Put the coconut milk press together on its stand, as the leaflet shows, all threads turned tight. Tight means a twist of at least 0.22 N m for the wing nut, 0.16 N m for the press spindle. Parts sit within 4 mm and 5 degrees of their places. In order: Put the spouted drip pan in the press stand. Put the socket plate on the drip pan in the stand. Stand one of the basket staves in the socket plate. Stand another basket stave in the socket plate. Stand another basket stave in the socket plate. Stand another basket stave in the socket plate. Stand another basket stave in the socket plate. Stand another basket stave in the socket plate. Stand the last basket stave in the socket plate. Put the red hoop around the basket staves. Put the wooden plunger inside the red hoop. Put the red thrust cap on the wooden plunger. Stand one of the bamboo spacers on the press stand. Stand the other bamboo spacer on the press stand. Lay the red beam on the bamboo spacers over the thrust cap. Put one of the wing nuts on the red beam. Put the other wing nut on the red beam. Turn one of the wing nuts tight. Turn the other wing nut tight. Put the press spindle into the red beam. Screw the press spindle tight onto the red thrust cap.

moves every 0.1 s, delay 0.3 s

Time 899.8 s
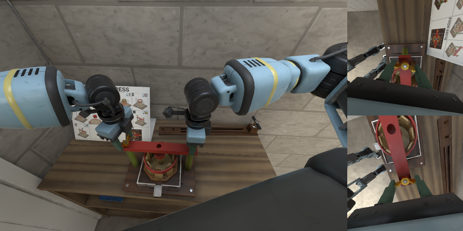C545 R515602316501600501521499598051e591533319 L455603319501600500544500590051e395532274 E484545

R500500499500523500500 L499500499500523500500
R500500499500518500500 L499500499500519500500
R500500499499517500500 L499500499500518500500
R500500499499518500500 L498500499500518500500
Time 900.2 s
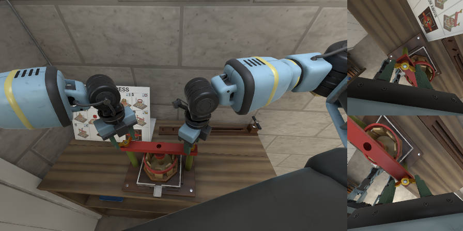C545 R515602316501600501569499572051e591533318 L455603319501600500584500554051e395533274 E484545

R500500499499516500500 L498500499500517500500
R500500499500510500500 L498500498500511500500
R500500499500505500500
hold
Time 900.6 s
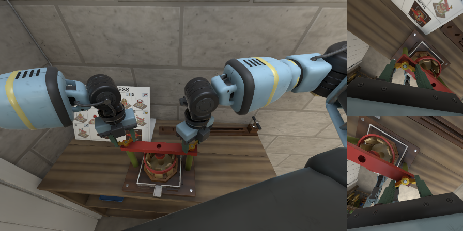C545 R515602316501600500585499553051e591533318 L455603319500600500595500531051e395534274 E484545

hold
L500500499500500500500
hold
hold
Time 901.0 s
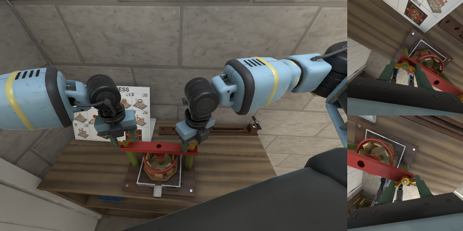C545 R515602316500600501586499551051e591533318 L456603319500600500596500528051e395534274 E484545

hold
L500500500
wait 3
R500500499499501500513 L500500500500500500513
hold
hold
R499500500500500500500
hold
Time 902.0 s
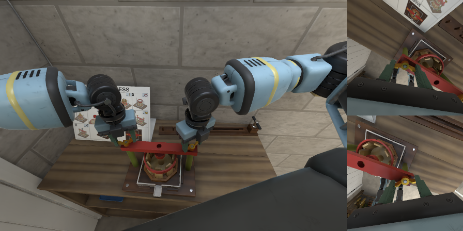C545 R515602316501600500587499550059e591533319 L456603319500600500596500529062e395534274 E484545

R500496500 L499495499500501500500
R501489500 L499489499499502500500
R505484503500501500500 L493484500
R513484508501502500476 L484484503500499500500
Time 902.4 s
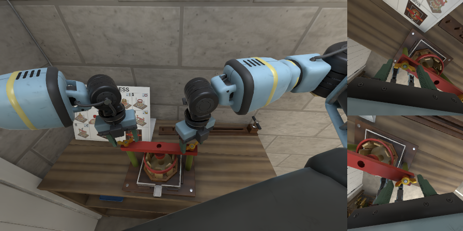C545 R515602315501600500587499550064e591533318 L455602319500600500596500528064e395534274 E484545

R527490516501504500500 L468489507501497500500
R542498525502506500500 L453496511501496500500
R550503530502508500500e546507475 L444501512500495500500
R553505531502508500500e542507473 L443503512500495500500
